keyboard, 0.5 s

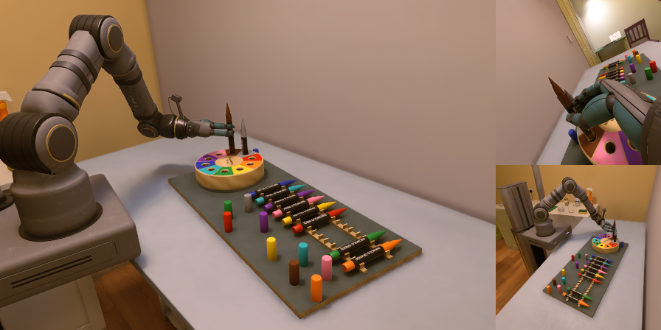R -77 337 1036, 84 23 50, 52 -2 -86, 11, tips 13 26 105, 18 49 106, 3 50 105. Base. Camera 474, -3 40 92, 100 7 0

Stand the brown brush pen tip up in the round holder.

> a1 f13 x11
